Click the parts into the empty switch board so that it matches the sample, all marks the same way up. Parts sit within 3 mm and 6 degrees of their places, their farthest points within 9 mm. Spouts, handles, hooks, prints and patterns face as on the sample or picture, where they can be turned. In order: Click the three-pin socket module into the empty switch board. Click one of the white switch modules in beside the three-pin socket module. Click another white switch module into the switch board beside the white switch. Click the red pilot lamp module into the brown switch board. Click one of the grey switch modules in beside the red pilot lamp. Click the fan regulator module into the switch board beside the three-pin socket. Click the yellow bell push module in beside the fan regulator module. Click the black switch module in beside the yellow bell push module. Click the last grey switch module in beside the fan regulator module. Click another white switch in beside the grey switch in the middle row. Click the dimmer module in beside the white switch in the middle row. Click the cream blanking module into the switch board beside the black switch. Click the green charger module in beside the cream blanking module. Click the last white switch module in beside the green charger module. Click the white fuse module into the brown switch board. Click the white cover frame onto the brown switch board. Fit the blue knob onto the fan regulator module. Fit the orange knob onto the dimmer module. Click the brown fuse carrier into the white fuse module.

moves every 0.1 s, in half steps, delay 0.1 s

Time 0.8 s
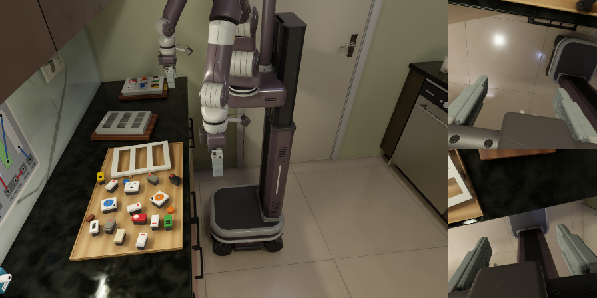C538 R442634545500600500493500600094e481527575 L493645416500600499494501600094e505534460

R501540503e500540500 L501538503e500542500
R503538503e500540500 L501538503e500542500
R501536503e502540501 L501536503e500540500
R501540503e500542500 L501538503e500540500
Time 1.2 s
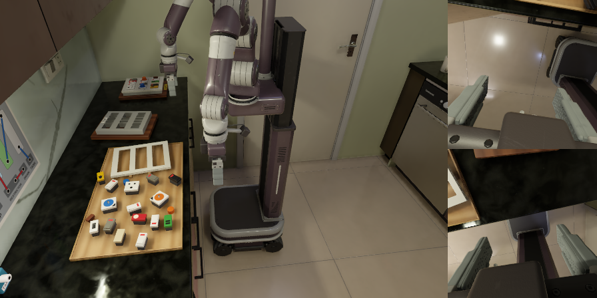C538 R442643545500600499493501600094e481536575 L493654416500600499494501600094e505543461

R501540503e500542500 L502538501e500542500
R501532503e505538503 L502532501e503538503
R502516501e506526505 L501518503e502526505
hold
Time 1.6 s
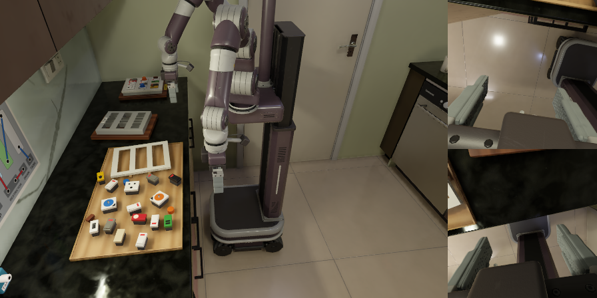C538 R442651545500600500493500600094e481545575 L493662416500600499494501600094e505551461

R501500503
hold
hold
hold
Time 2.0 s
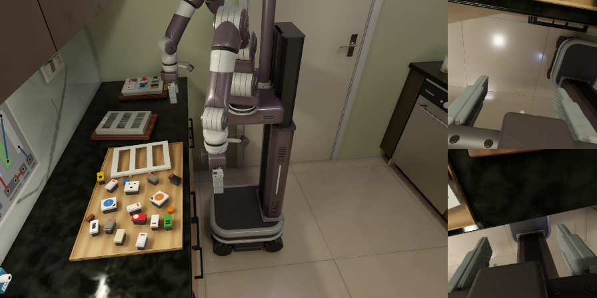C538 R442651545500600499493501600094e482546576 L493662416500600499494501600094e505553461

B500500502
B500501508
B499502517
B498503527
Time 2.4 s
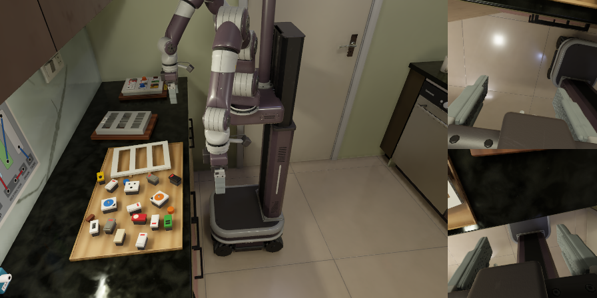C538 R442651544500600499491501600094e481546575 L495662416500600499492501600094e506553461

B498504536
B498505545
B497505553
B497506560
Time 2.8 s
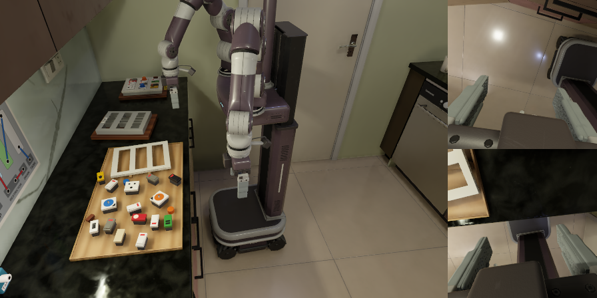C538 R445651531500600499480501598094e480546568 L512662410500600499480501598094e517553457

B497507566
B496507571
L502498501 B496507575
B496508578
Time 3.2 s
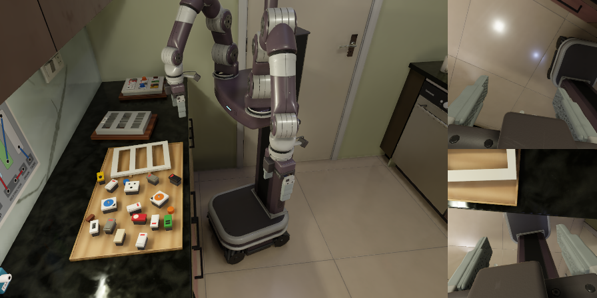C538 R452651511500600500460500592094e480546555 L543662407500600499460501592094e537553454

B496508580
B495508580
B495508580
B496508578
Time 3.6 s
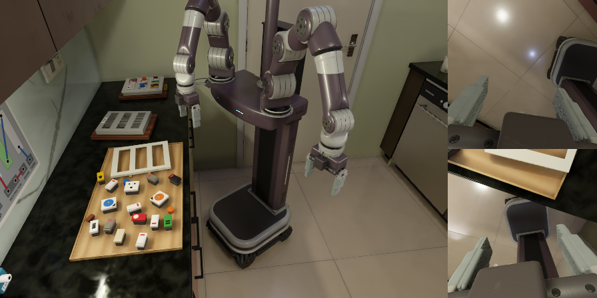C538 R469651489500600500437500577094e484546537 L585662413500600500437501578094e569553457

B496508575
B496507571
B497507565
B497506559
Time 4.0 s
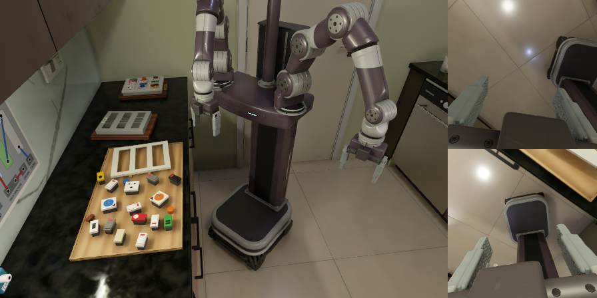C538 R486651474500600500421500562094e490546524 L616662425500600500422501562094e590553465

B497505552
B498504544
B498504535
B499503526
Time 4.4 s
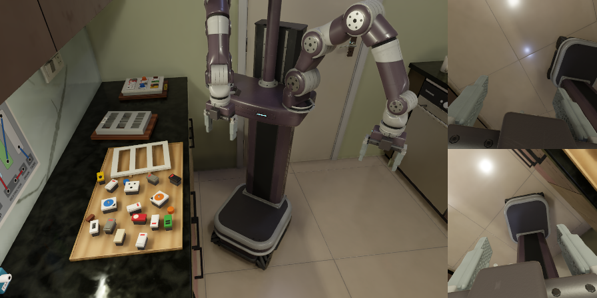C538 R498651467500600500414500550094e495546517 L633662437500600500414501551094e603552472

B499502517
B500500508
B502499509
B506496520
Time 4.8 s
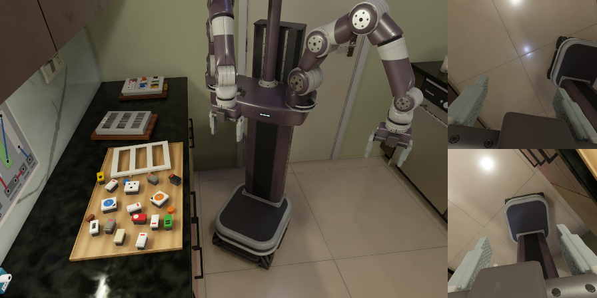C538 R501651465500600499412500547094e496546515 L638662440500600500412501547094e606552475

B510493536
B514490550
B517488561
B518487567
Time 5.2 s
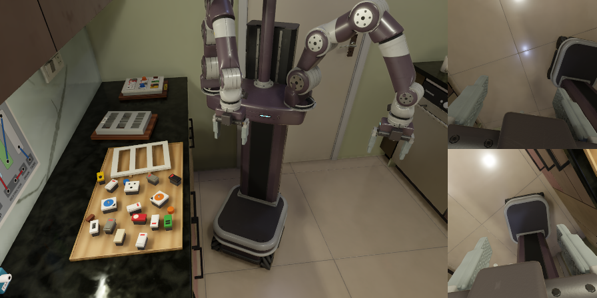C538 R506651458500600500407501536094e495546509 L644662449500600500407501537094e608552479

B519487569
B519488567
B517489561
B514490552
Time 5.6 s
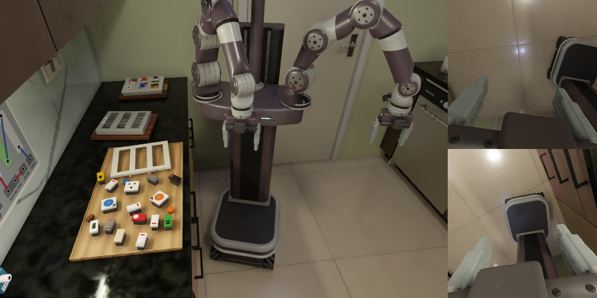C538 R516651446500600500401501514094e495546492 L653662469501600500401501515094e612553491

B510493539
B506496524
hold
hold
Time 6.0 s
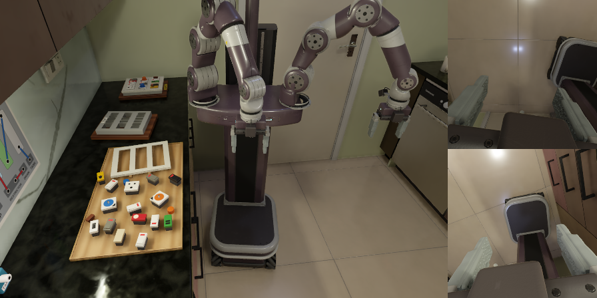C538 R521651443500600500400501506094e496546487 L655662476501600500400501507094e612553495

hold
hold
hold
E497500
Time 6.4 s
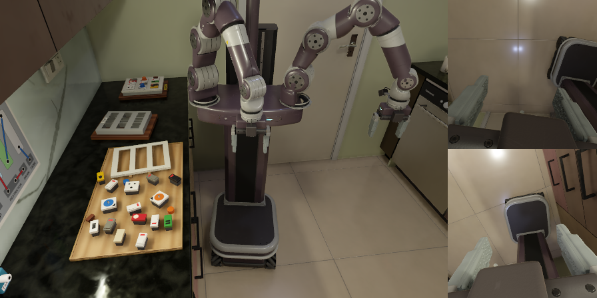C538 R521651443500600500400501506094e496546487 L655662476501600500400501507094e612553495

E483500
E459499
E428498
E398497
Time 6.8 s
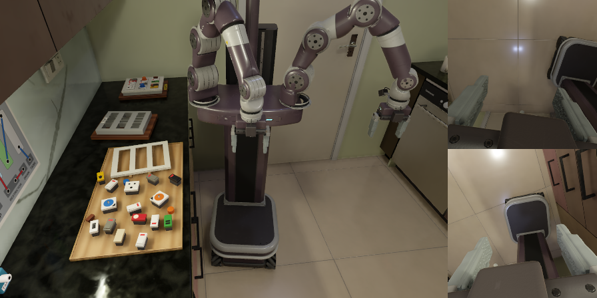C538 R521651443501600500400501506094e496546487 L655662476501600500400501507094e612553495

E373496
E354496
E342496
E337496
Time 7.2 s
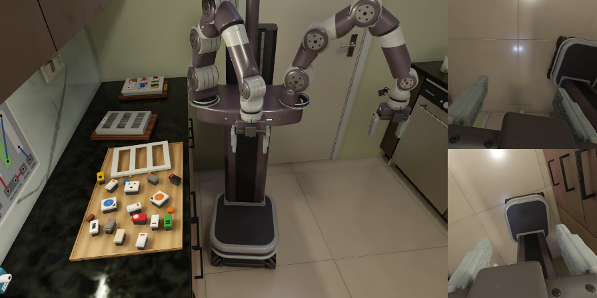C538 R521651443501600500400501506094e496546487 L655662476501600500400501507094e612553495

E341496
E353496
E372496
E397497
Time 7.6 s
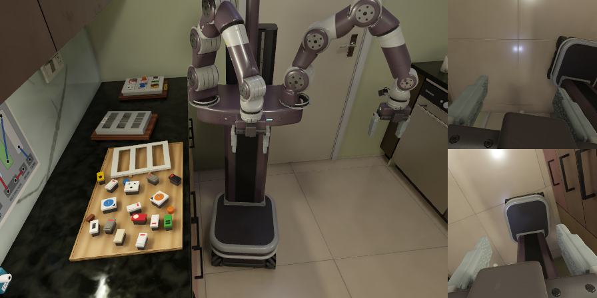C538 R521651443501600500400501506094e496546487 L655662476501600500400501507094e612553495

E428498
hold
hold
hold
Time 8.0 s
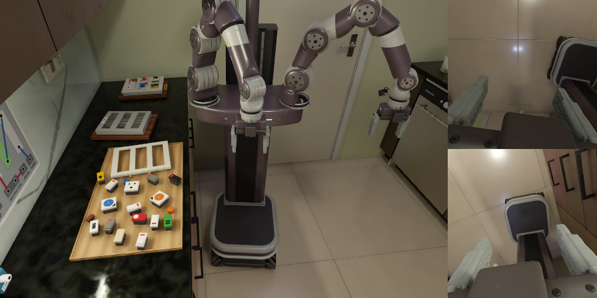C538 R521651443501600500400501506094e496546487 L655662476501600500400501507094e612553495

hold
hold
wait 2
R498480502
R494464501
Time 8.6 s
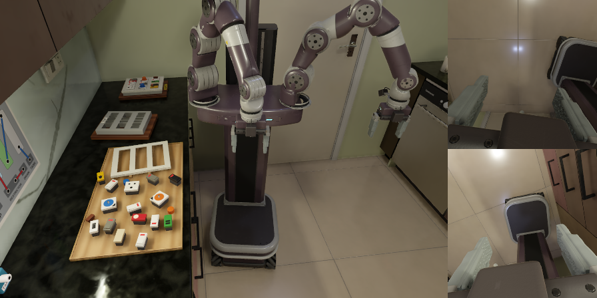C538 R521651443500600500400500506094e496546487 L655662476501600500400501507094e612553495

R475458494
R450464487
R422478481
R405492475
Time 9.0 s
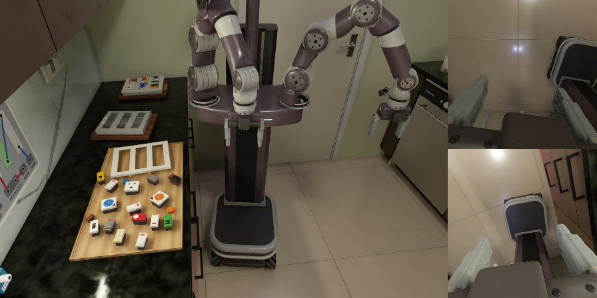C538 R513643441501600499400501506094e491543490 L655662477501600500400501507094e612553495

R399498474500504500500
R399500474500510502500
R399500474500534502500
R399500474502560502500
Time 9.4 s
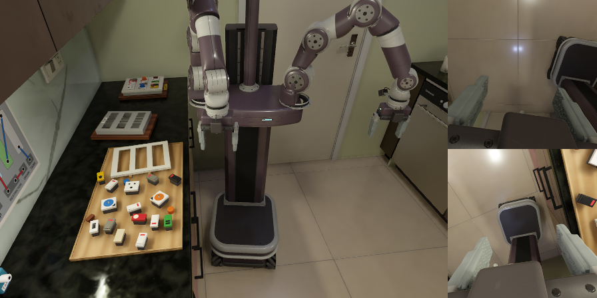C538 R492642435501600500401502513094e483542489 L655662476501600500400501507094e612553495

R397500473502576502500
R398500471499582504500
R397500473499586504500
R401500474500584502500
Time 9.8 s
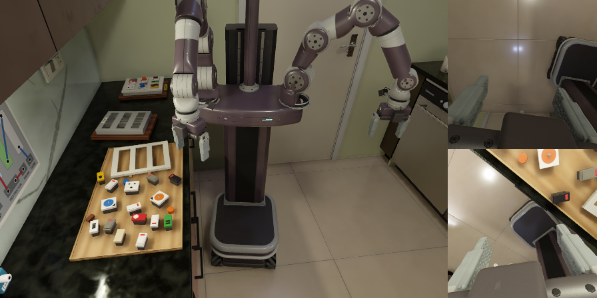C538 R468642428501600500429501571094e473545483 L655662476501600500400501507094e612553495

R409500476500580502500
R422500481499572504500
R444500486499546504500
R467500493500520502500
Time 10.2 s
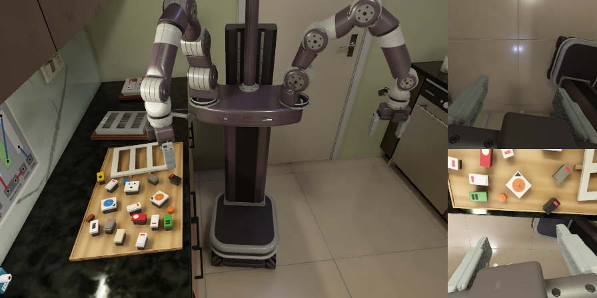C538 R452642424501600500469500595094e468547480 L655662476501600500400501507094e612553495

R484500497
hold
R498498502
hold
hold
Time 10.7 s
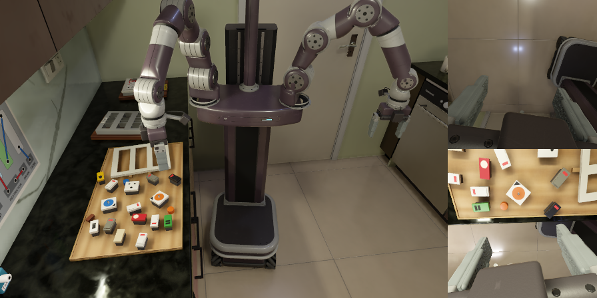C538 R450642423500600500474500596094e466548479 L655662476501600500400501507094e612553495

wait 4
R497498503
hold
hold
hold
R486512507500502500500
R469526512500506500465
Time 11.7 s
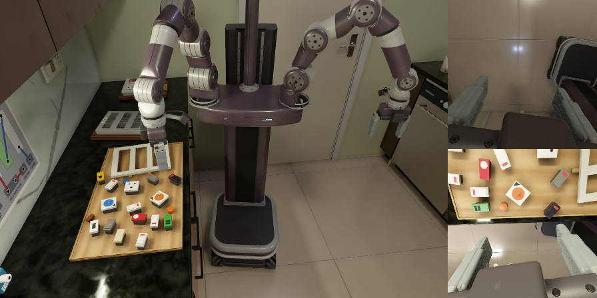C538 R449642423500600500474500596094e466548479 L655662476501600500400501507094e612553495

R447542519500508500500
R431556524500510500500
R424566528500510500500
R422566528500510500500
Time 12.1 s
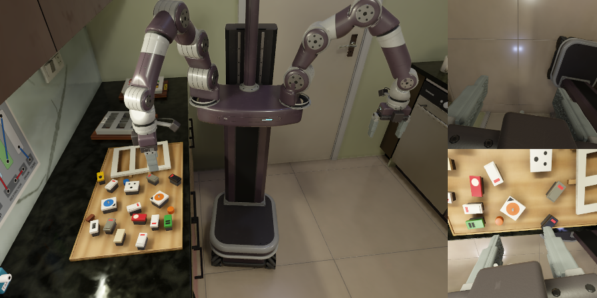C538 R437653427500600500480500598059e457553475 L655662476501600500400501507094e612553495

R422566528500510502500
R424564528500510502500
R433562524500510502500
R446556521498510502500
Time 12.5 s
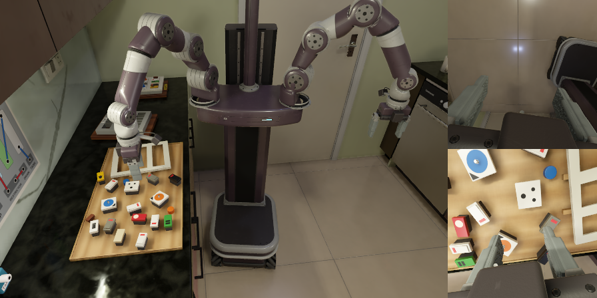C538 R420668433501600501488499599059e445562472 L655662476501600500400501507094e612553495

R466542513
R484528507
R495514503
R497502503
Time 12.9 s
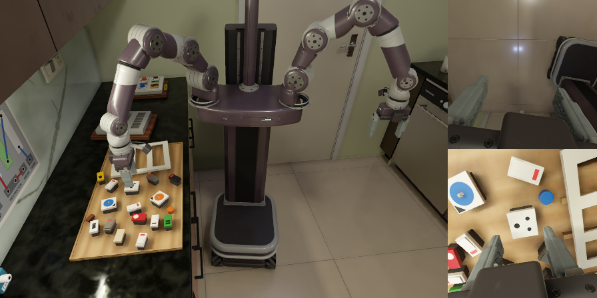C538 R414676434500600500491500600059e441566471 L655662476501600500400501507094e612553495

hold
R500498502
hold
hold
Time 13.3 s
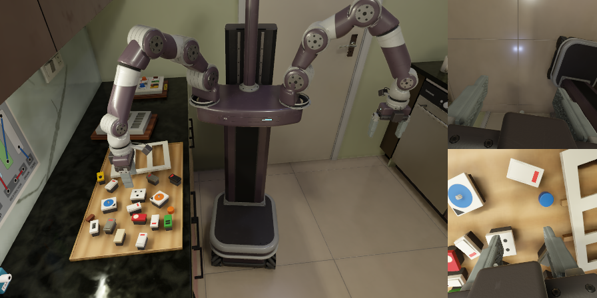C538 R414676435500600500491500600059e441566471 L655662476501600500400501507094e612553495

R506490493
R514484481500502500495
R527490463
R535504452500504500500
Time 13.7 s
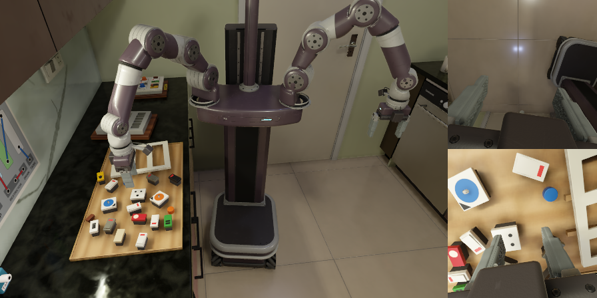C538 R417674430500600500492500600054e443566469 L655662476501600500400501507094e612553495

R526514465
R512516484500502500500
R503510497
hold
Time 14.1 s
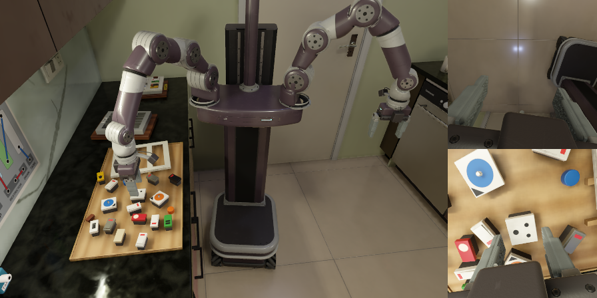C538 R421677425500600500494499600054e445569465 L655662476501600500400501507094e612553495

R500500502
hold
hold
hold
R499512504
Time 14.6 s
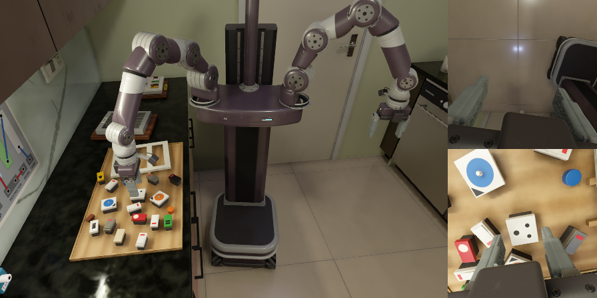C538 R421678425500600500494500600054e445570465 L655662476501600500400501507094e612553495

R499524504
R500530502
R500528502
R500518502
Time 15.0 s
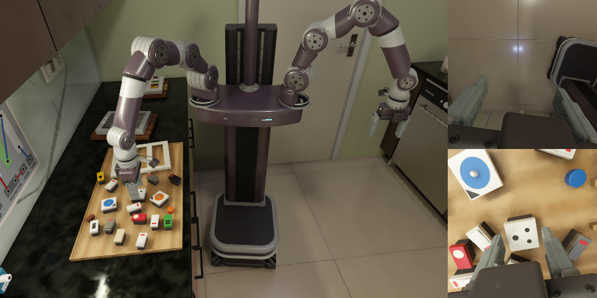C538 R421682425500600500494500600054e444572463 L655662476501600500400501507094e612553495

R500506502500500500460
R500498502500500500460
R500498502498500500460
R500498502498500500490
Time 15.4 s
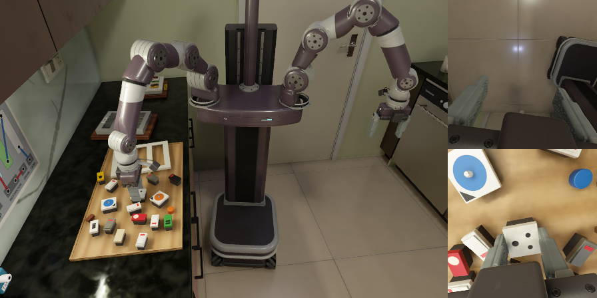C538 R421685425500600501494499600045e443574462 L655662476501600500400501507094e612553495

R500494502500500500490
R500478502500500500490
R500460502
R496436509
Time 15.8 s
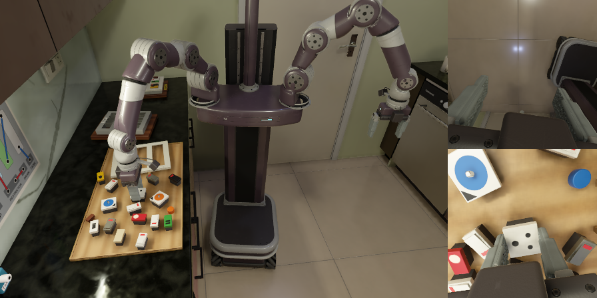C538 R421683425500600500494500600045e444573463 L655662476501600500400501507094e612553495

R489422522500502500500
R472438551502510498500
R456464578502518498500
R447486591500528500500
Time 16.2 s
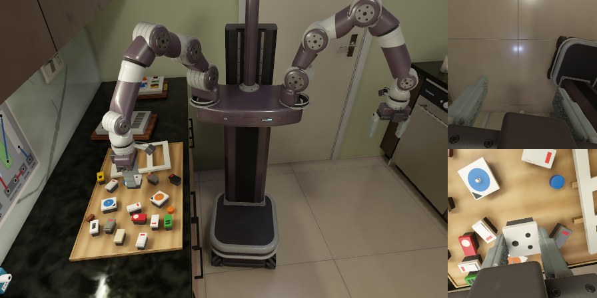C538 R418669430500600500497500600045e445563471 L655662476501600500400501507094e612553495

R446496595500536500500
R448500595502542500500
R448500595502544500500
R448500595502546500500
